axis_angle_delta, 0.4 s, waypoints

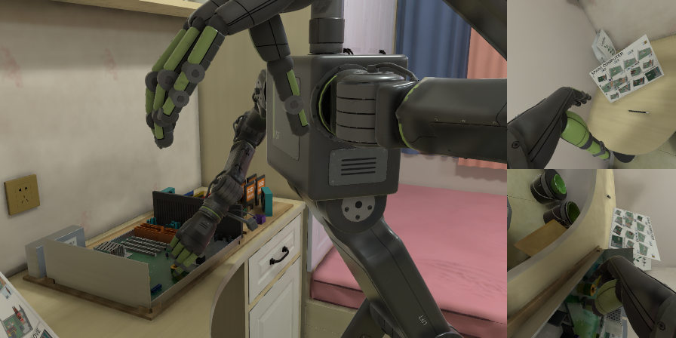R 298 -204 33, 56 -21 -80, 35 94 0, 19, tips 15 23 124, 15 71 125, 6 43 74, -10 40 66, -21 39 59. L 283 429 474, 0 -2 -100, -100 0 0, 96, tips 15 12 123, 21 -106 124, 4 -106 125, -13 -107 122, -28 -104 102. Base. Camera 356 795 531, -23 -94 -25, -97 24 -1

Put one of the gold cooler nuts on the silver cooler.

right position: 0.0 0.0 0.0; rotation: -0.77 -0.64 -0.02 0.5; gripper: 0.8; thumb: 0.0 0.7 0.0; index: 0.0 -0.9 0.0; middle: 0.0 0.0 0.0; ring: 0.0 0.0 0.0; little: 0.0 0.0 0.0
left position: 0.0 0.0 0.0
base: 0.0 0.0 0.0
